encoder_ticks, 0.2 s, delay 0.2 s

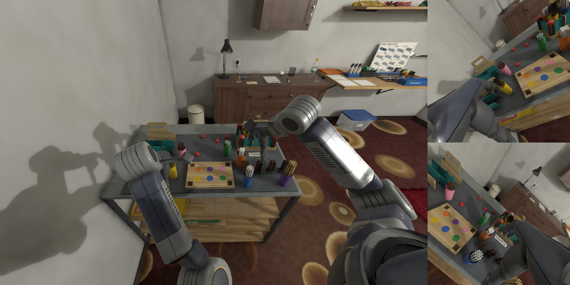R joints 54 70 -59 111 53 -97 37, 494 -240 300, 0 0 -100, 100 0 0, 96, tips 15 -12 123, 24 105 124, 6 106 125, -10 40 66, -21 39 60. L joints -66 51 57 116 -44 -97 -20, 462 94 245, 0 0 -100, -100 0 0, 96, tips 15 12 123, 24 -105 124, 6 -106 125, -10 -40 66, -21 -39 60. Torso joints 646. Base. Camera 115 -15 694, 73 -12 -67, -16 -99 0
2667,2843,1377,3306,2651,943,2473,96,15,-12,123,24,105,124,6,106,125,-10,40,66,-21,39,60,1302,2624,2694,3366,1552,946,1825,96,15,12,123,24,-105,124,6,-106,125,-10,-40,66,-21,-39,60,646,0,0,2048

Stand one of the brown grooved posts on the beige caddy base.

2670,2844,1378,3312,2653,940,2475,96,15,-12,123,23,106,124,6,106,125,-10,40,66,-21,39,60,1299,2623,2693,3372,1550,943,1824,96,15,12,123,24,-106,124,6,-106,125,-10,-40,67,-21,-39,60,646,93,-40,2036
